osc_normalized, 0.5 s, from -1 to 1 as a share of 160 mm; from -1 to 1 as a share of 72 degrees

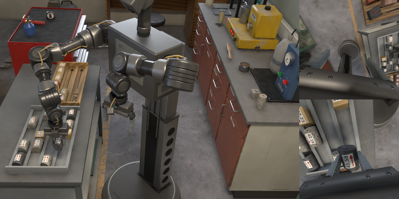R 512 -86 945, 1 0 -100, -77 63 -1, 47. L 385 248 1241, 0 0 -100, 34 -94 0, 110. Base. Camera 978 1039 2128, -55 -57 -61, -75 66 5

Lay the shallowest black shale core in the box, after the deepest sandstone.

[-0.461, -0.727, 0.013, 0.001, 0.002, 0.000, 0.47, 0.000, 0.000, 0.000, 0.000, 0.000, 0.000, -1.00, 0.000, 0.000, 0.000]
